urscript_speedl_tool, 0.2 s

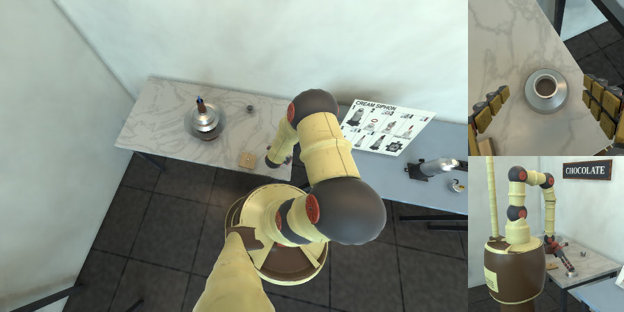R 285 990 401, 35 82 46, 80 -1 -60, 116. Camera 1065, 0 93 36, 100 0 0

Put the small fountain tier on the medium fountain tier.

speedl(in_tool([-0.006, 0.003, 0.041, -0.01, 0.04, 0.05]), a=5)
rq_move(108)
